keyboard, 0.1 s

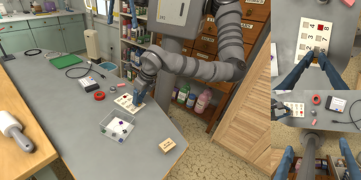R -56 163 735, 0 100 0, -87 0 49, 124. L 24 464 535, -20 96 17, 67 0 74, 13. Camera 495, 2 60 80, 100 -3 0

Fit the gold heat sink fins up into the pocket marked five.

L> f2 x3
